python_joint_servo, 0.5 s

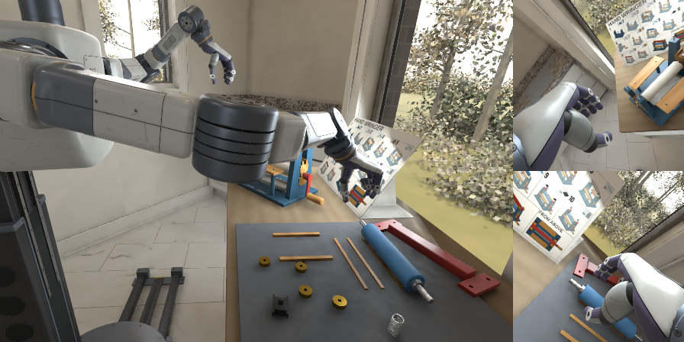R joints 80 33 -88 75 47 -55 57, 741 -185 967, 13 0 -99, 99 -3 13, 56, tips 15 12 125, 24 82 126, 7 82 125, -10 40 66, -22 39 59. L joints 93 73 -57 119 77 -100 51, 471 350 1219, 0 0 -100, -98 -20 0, 42, tips 15 -18 125, 21 -75 125, 4 -76 125, -12 -76 122, -27 -78 109. Torso joints 729. Base. Camera 292 -714 1258, 28 89 -35, 96 -28 4
right.servo_j([1.403, 0.576, -1.541, 1.300, 0.828, -0.959, 0.992])
right.gripper.move(0.056)
right.move_thumb(0.015, 0.012, 0.125)
right.move_index(0.024, 0.082, 0.126)
right.move_middle(0.007, 0.082, 0.125)
right.move_ring(-0.010, 0.040, 0.066)
right.move_little(-0.022, 0.039, 0.059)
left.servo_j([1.625, 1.278, -0.993, 2.080, 1.348, -1.748, 0.896])
left.gripper.move(0.042)
left.move_thumb(0.015, -0.018, 0.125)
left.move_index(0.021, -0.075, 0.125)
left.move_middle(0.004, -0.076, 0.125)
left.move_ring(-0.012, -0.076, 0.122)
left.move_little(-0.027, -0.078, 0.109)
torso.move(0.729)
base.move(0.000, 0.000, 0.000)

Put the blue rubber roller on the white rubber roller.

right.servo_j([1.332, 0.616, -1.545, 1.079, 0.862, -0.823, 0.926])
right.move_thumb(0.015, 0.011, 0.125)
right.move_middle(0.007, 0.083, 0.125)
right.move_little(-0.021, 0.039, 0.059)
left.servo_j([1.624, 1.280, -0.993, 2.081, 1.348, -1.746, 0.895])
left.move_thumb(0.016, -0.018, 0.124)
left.move_index(0.021, -0.075, 0.126)
